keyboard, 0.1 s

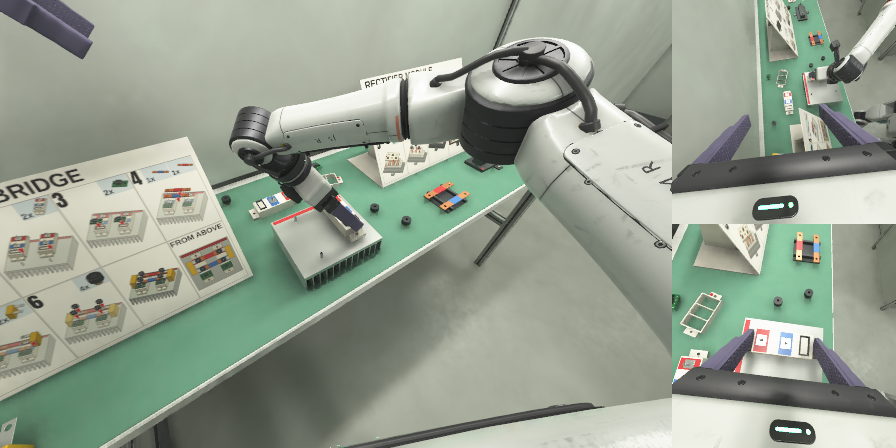R 13 377 398, 48 82 30, 53 0 -85, 109. L -344 61 404, 51 79 34, 55 0 -83, 128. Base. Camera 472, 0 73 68, 100 0 0

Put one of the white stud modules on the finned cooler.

R> f1 s1 x11
